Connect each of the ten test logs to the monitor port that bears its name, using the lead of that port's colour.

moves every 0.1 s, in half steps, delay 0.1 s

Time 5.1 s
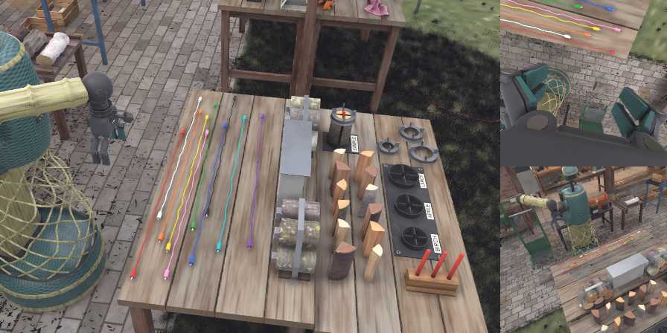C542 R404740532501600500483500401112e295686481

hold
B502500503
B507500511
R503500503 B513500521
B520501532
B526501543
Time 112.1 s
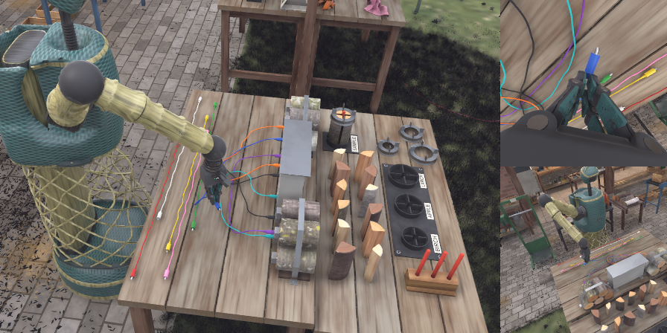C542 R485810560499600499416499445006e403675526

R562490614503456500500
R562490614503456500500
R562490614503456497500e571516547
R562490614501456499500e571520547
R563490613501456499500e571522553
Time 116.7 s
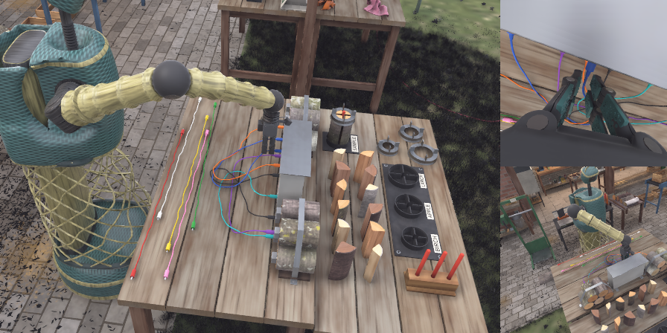C542 R532809627501600500495500400018e448692561

R437458465500514500500
R425472433500524500500
R423490409500534500512e428460433
R423508400500540500500e428472430
R426518394499540501500e431478436
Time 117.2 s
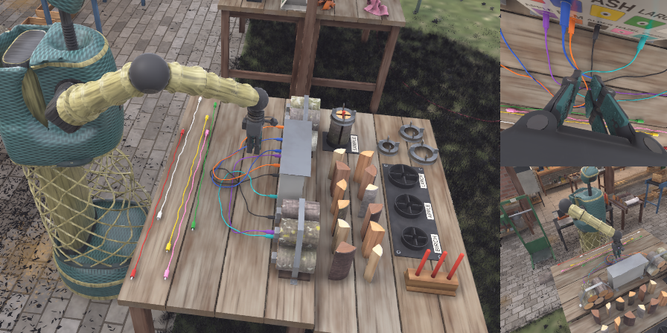C542 R514803611502600500474500403029e431681546

R429520394499540501500e433482440
R430518392499540501500e432482442
R429520394499540501500e430486446
R429522394499540501500e429488450
R430522392499540501500e429490453
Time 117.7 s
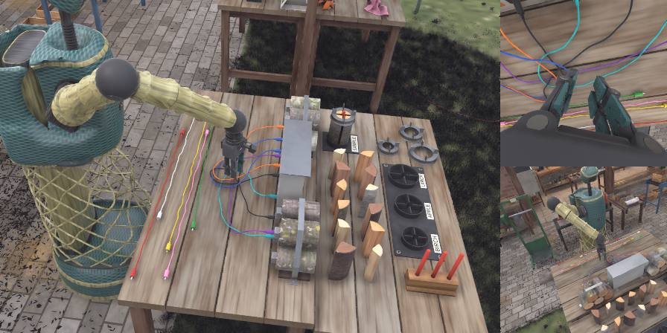C542 R495808582502600500441501420030e412677529

R432520393499540501500e430490456
R429520394499540501500e430492461
R429520394497540500500e430492464
R430520392497540500500e432494468
R430518392499540501500e433494473
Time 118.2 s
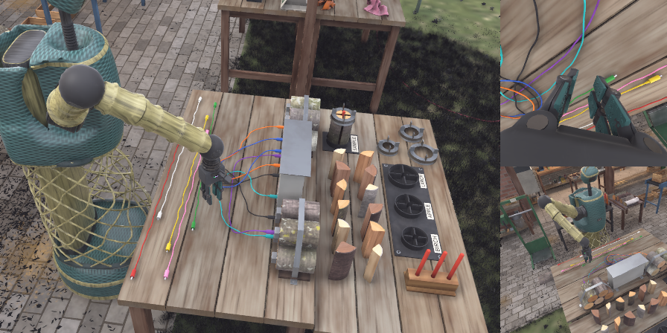C542 R477814552502600499415501447030e392676517

R430516392497540503500e433494475
R430514392496542502500e437494481
R430512392496542502500e457474510
R430512392499540501500e490450547
R433516395499538501500e522446565
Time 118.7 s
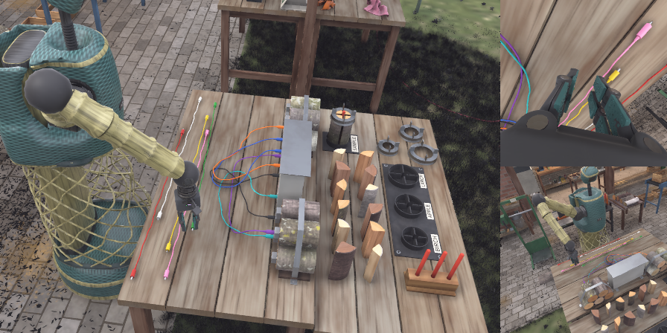C542 R459818523501600499402501482030e378671516

R439526403496536502500e534468549
R455544427496528502500e538500515
R470560452497520500500e542522492
R486556477497512500500e542524492
R496540496
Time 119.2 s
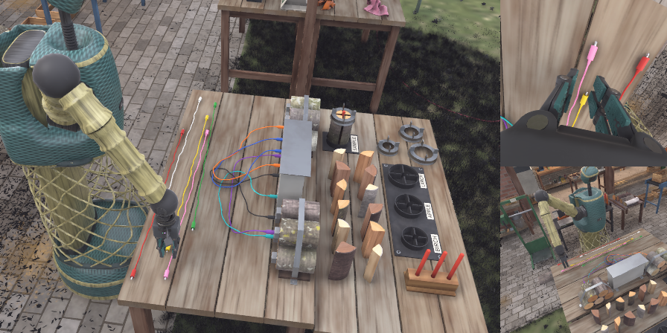C542 R447830503500600498400500508030e386671519

R499518504
hold
hold
R500500500
hold
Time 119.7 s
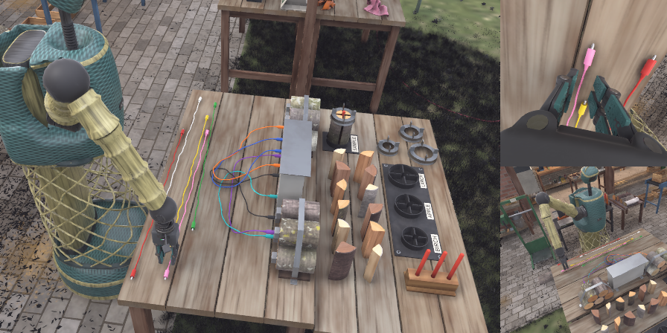C542 R447833503500600497400501509030e389672520

hold
hold
R500498503
hold
hold
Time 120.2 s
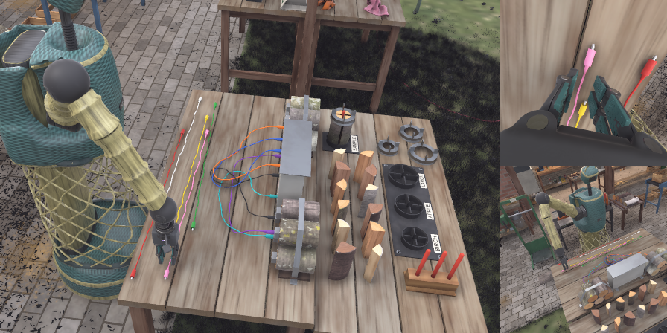C542 R447833503500600497400500509030e389672520

hold
hold
R501510499500500500490
R503524494
R503528494
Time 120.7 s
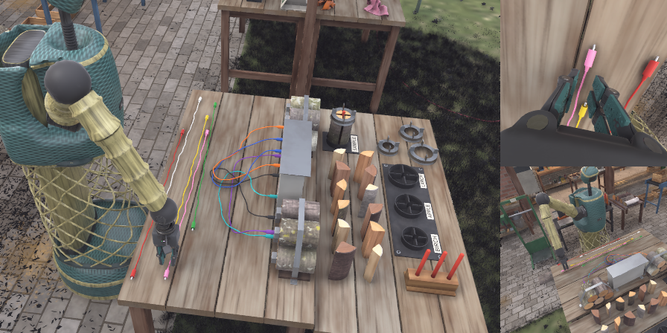C542 R447836502500600497400500509020e391674519

R503522497
R500514500
R499510501
R500506500
R501504501
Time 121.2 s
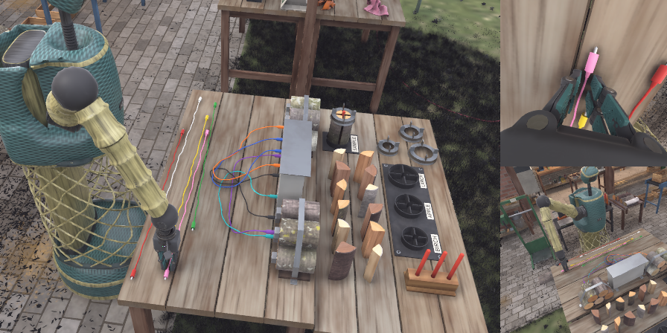C542 R448841502500600497400500509020e394676518

hold
R499500501500500500480
hold
hold
R501500501
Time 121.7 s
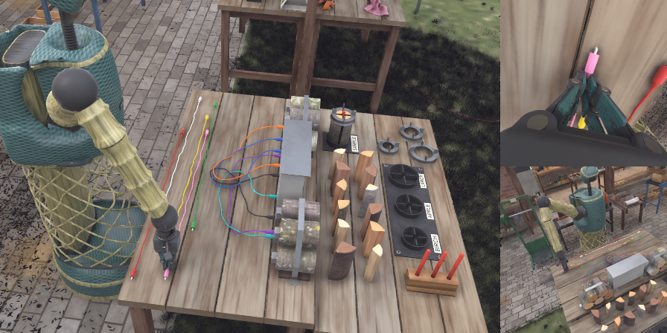C542 R447841502500600497400500509006e394677518

hold
hold
hold
R500482500500498500500
R501460501500496500500e463480502
R505430507500488500500e442466505
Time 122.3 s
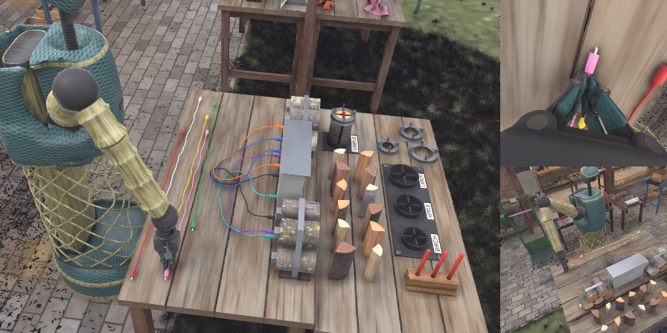C542 R448838501500600497400500508006e391674518

R511410518500478500500e434458514
R528408538500470500500e458456529
R546422563500464500500e493458544
R564446581500460500500
R573470595501460501500
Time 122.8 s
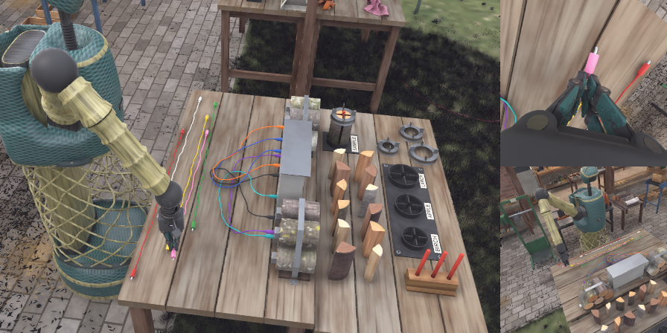C542 R455817512501600497402501483006e384663527

R575486599501460501500
R577492600501458499500e548510516
R578492602501458499500e547514510
R577492600501458499500e552516514
R577494600501458499500e556516518
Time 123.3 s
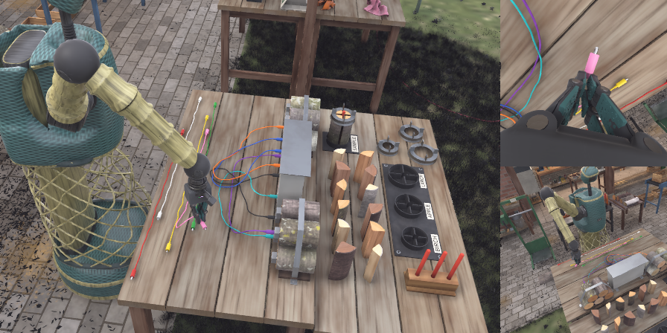C542 R475813539501600497416499447006e398665534

R578494602503460500500e558520519
R578492602503460500500e559520521
R577492600501458499500e559522524
R578492602503458497500e560524526
R579494600501460499500e563528529
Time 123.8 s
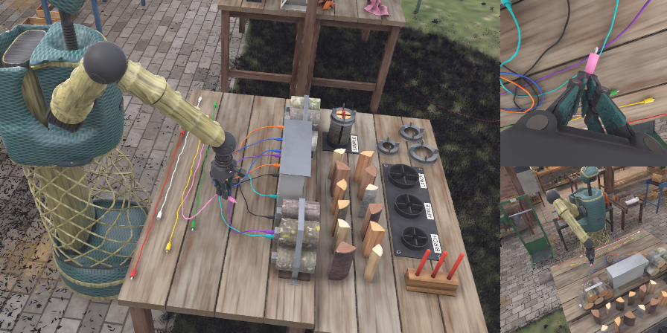C542 R495811567502600498443499418006e415670542

R581500599501460499500e567532530
R581512596501458499500e573540533
R577534582501460499500
R569558564501464499500
R555574538501472499500
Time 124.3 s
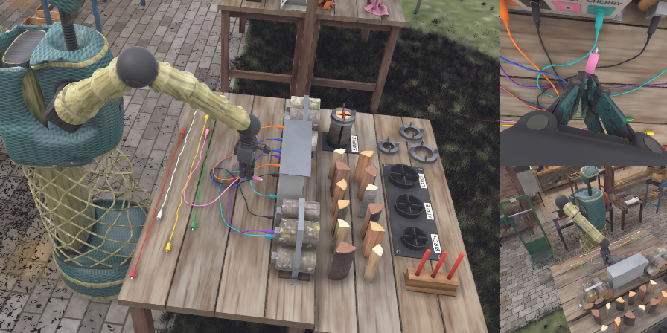C542 R516815593502600499477499403006e435682552

R536576516503480497500
R523560502503488497500e534546495
R511540497e521532495
R505520497e510514498
Re504504501
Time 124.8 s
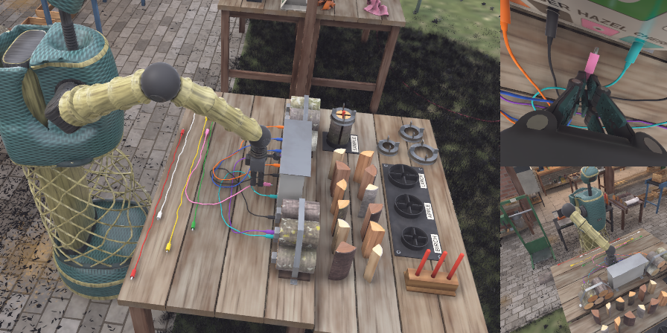C542 R523831596502600500490500400006e444692553

hold
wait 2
R500500500
hold
R499500499
hold
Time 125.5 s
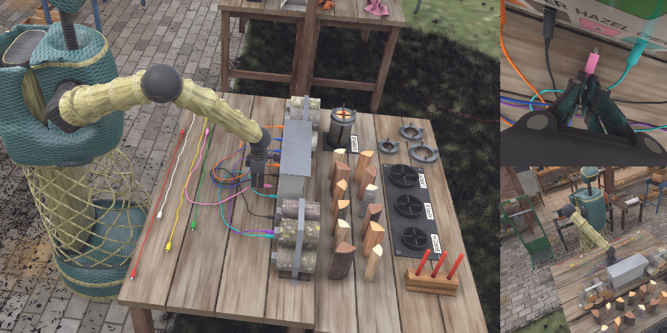C542 R523831596503600500490500400006e444692553

hold
hold
R512498505500496500500
R522498509500494500500
R523498507
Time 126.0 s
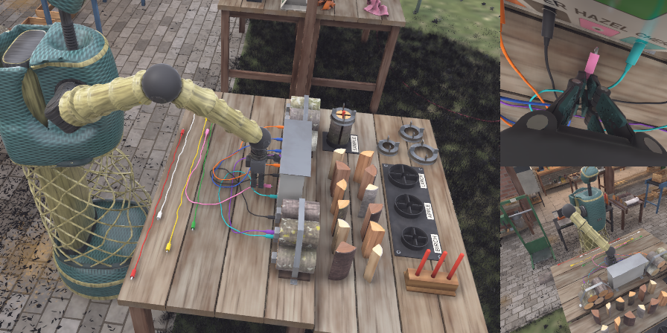C542 R525831596503600500492500400006e445693554

R518500500
R514500499
R515500498
R515500498
R516498501499500499500
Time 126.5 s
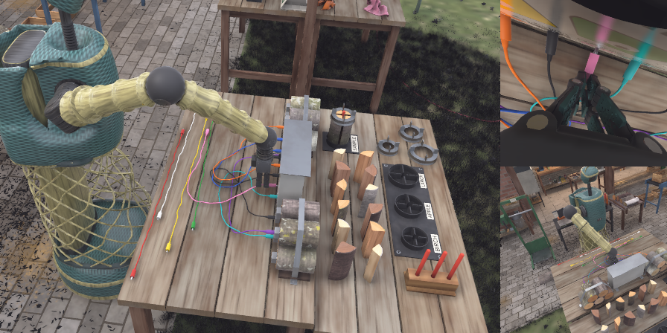C542 R529831597502600500493500400006e447696554

R517498499
R520498499
hold
R511500499
hold
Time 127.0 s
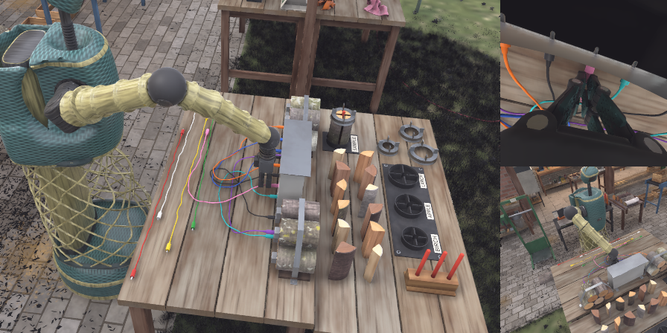C542 R531831597501600500493500400006e448696555

hold
R506498500e497500495
R500498500500500497512
R499500501
hold
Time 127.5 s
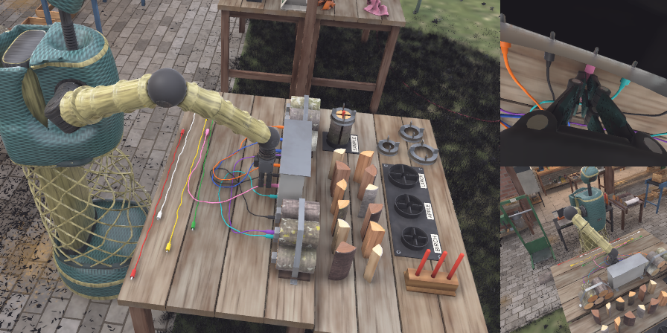C542 R531831597502600500493500400017e448696554

hold
hold
R499498499
R497496500
R493482502
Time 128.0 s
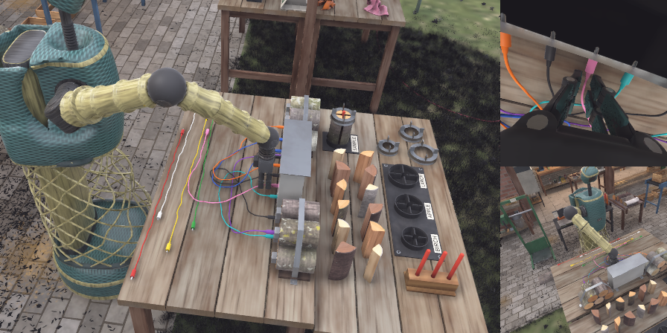C542 R531831597503600500493500400018e447696554

R489464503500498500500
R479434505500490500500
R468412509500482500500e452454476
R459400519500470500500e444452469
R451406534501460501512e446456473
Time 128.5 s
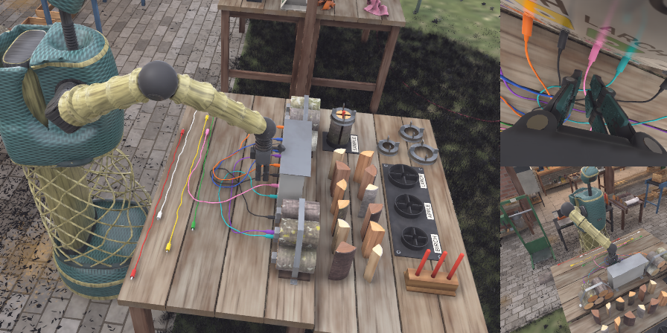C542 R525815598503600500502500400018e437685549

R445432556500458503500e461464489
R441462576499460501500e479474505
R437482591499456501500
R431494602500454503500
R429506603500452503500e510492531
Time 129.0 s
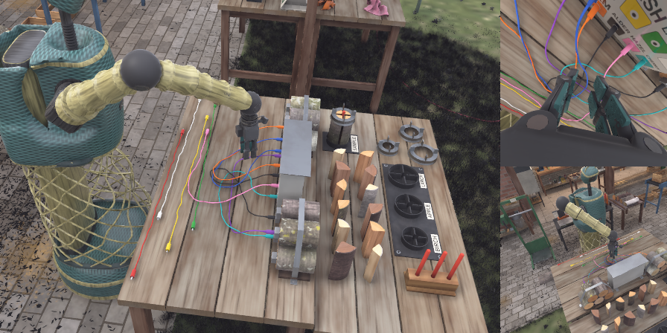C542 R509803616502600500541499409030e431677552

R429516603500452503500e519498533
R431526602501452501500e526502540
R432532600501454501500e531504546
R431538602501454501500e536510553
R432540600501452501500e537514560
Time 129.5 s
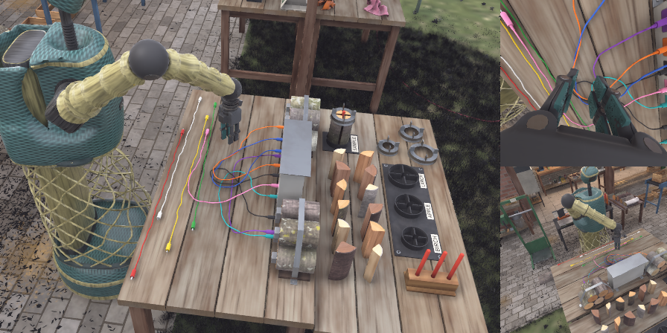C542 R489809643501600500576499435030e438677565

R433542599500452500500e539516567
R435542597499454501500
R436546596500454503500
R439550590501456501500
R449556572503464500500e538530571
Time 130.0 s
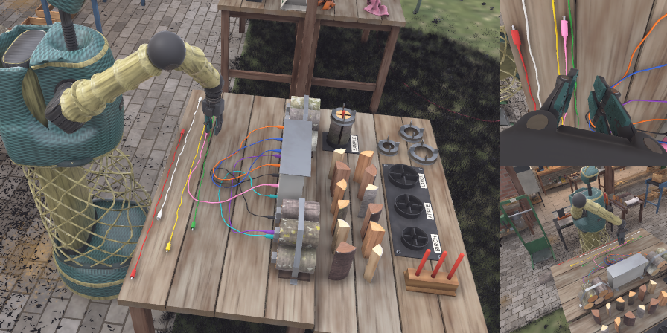C542 R471821669500600499597500475030e448682587

R465556552500476500500e535532560
R480548528501488501500
R494536510
R499520501501498499500
hold
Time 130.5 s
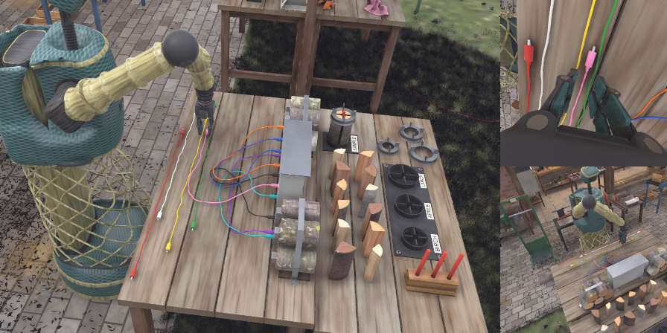C542 R464833679500600500600500490030e454688597

R501500499500500500500
hold
hold
R499484501
R499468510
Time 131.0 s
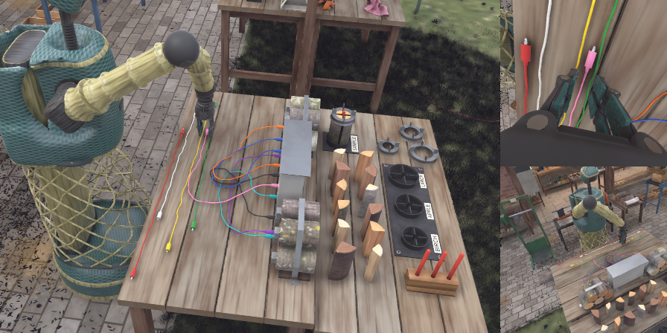C542 R464833679500600500600500491030e453687597

R505460534
R508464563e502500528
R512476591e512512556
R515488612e516520578
R515494621e516526590
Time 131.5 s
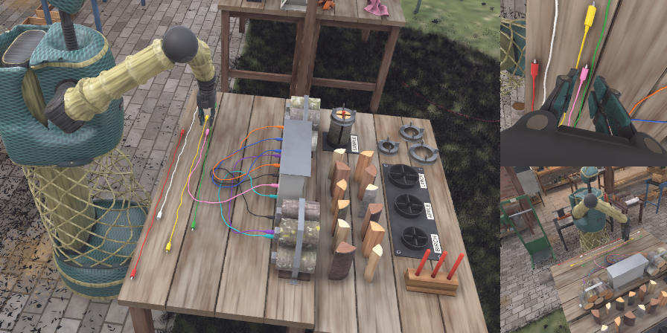C542 R466825694500600500600500491030e454688608

R514500620e514530593
R515506618e514536593
R515514612e511540590
R511526593e510542579
R508536566e509540562
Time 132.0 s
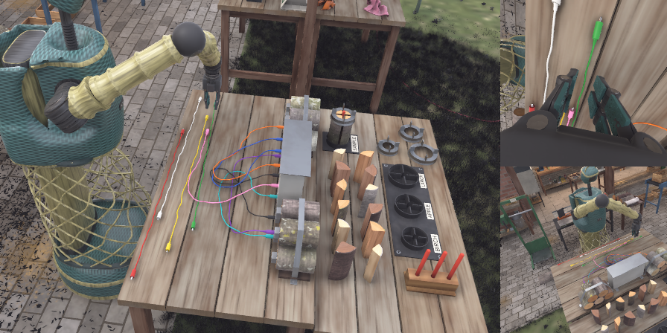C542 R469826726499600499600500491030e457698632

R505538534e508530536
R502532510
R500518500
hold
R501500499
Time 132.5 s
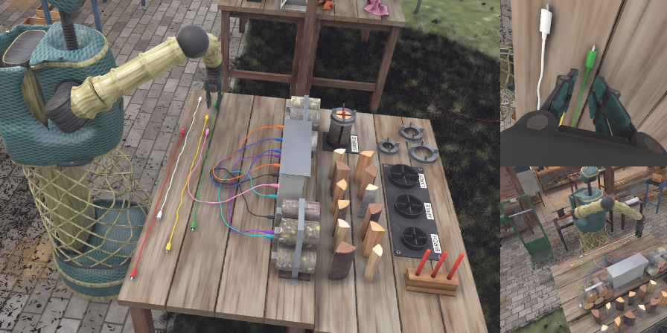C542 R469834732500600500600500491030e458703638

hold
hold
hold
R500512503500494500490
R501524501500488500500
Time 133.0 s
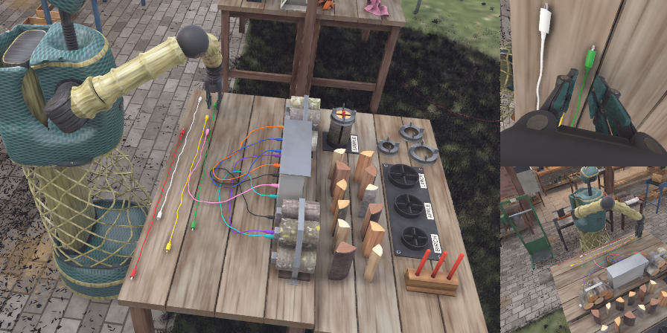C542 R470834732500600500600500491030e458703638

R501530501500490500500
R501526501
R500518500
R500512500
R499508501
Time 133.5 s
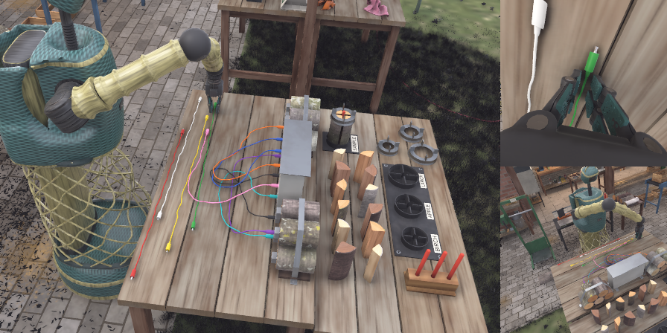C542 R470841733500600500600500497020e460707640

hold
hold
R500502500500498500480
hold
R497504500
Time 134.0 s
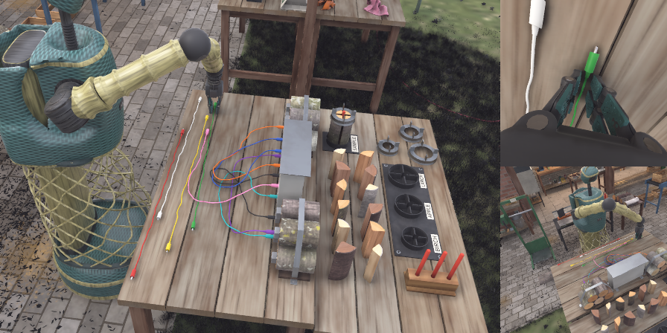C542 R470841733500600500600500497014e460707640

R497502500
hold
hold
R500482500500502500500e500494492
R500458500500506500500e493478483
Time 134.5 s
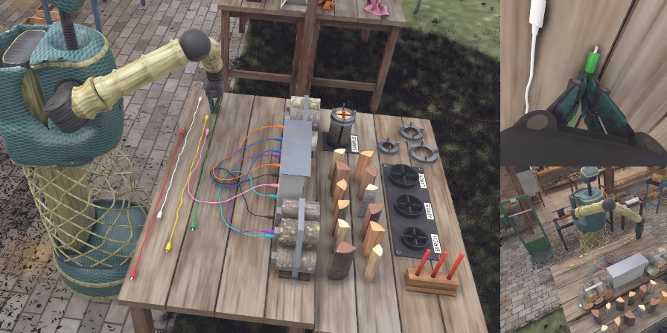C542 R470840733500600500600500497005e460707639

R508426497500524500500e483454480
R519408493500544500500e475440477
R545410486500558500500e476446476
R568428481499564501500e482462478
R591452474499566501500e492480482
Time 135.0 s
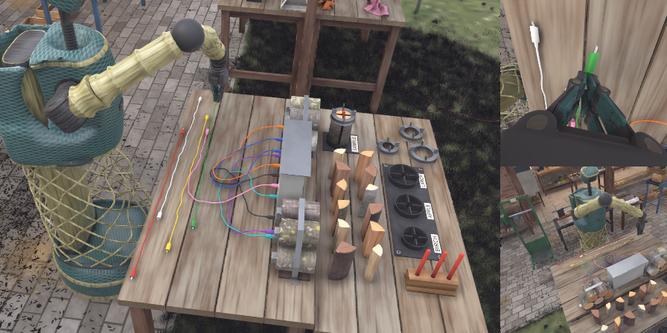C542 R479819730500600500590500457005e454694633

R600474469500566500500e499496489
R603490466500566500500e504506496
R604498467499566499500e507512504
R605504470499566499500e509518508
R605510470500566497500e512526511
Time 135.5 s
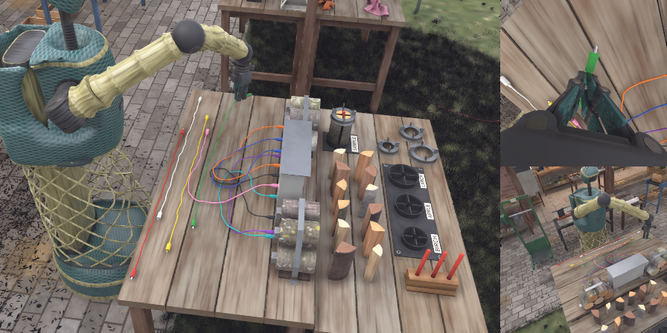C542 R507816722499600500548500412005e456696632

R602518470500566497500e515534516
R598530472500564497500e520544520
R584548478499556499500
R564562485499544499500
R539558492500526497500
